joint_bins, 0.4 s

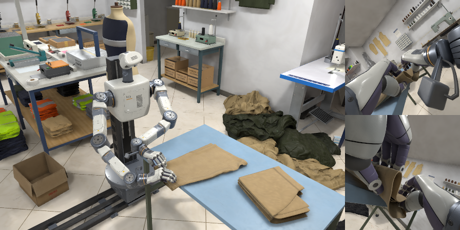R joints 63 25 -68 37 1 49 65, 781 -131 739, 51 71 -49, 28 40 87, 13, tips 15 33 125, 21 61 126, 4 61 125, -13 61 122, -28 63 110. L joints 70 -14 -91 61 -12 -88 96, 681 -145 740, 69 16 -71, -69 -16 -71, 1, tips 16 -41 122, 20 -57 124, 4 -58 124, -13 -55 122, -27 -56 109. Torso joints 457. Base. Camera 1723 -795 1725, -73 51 -46, 58 82 0

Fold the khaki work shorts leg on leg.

128 128 128 128 128 128 128 0 127 133 128 128 122 128 128 122 128 128 122 128 128 122 128 128 128 128 128 128 128 128 0 128 127 128 128 129 128 128 130 128 128 129 128 128 129 128 128 128 128 128
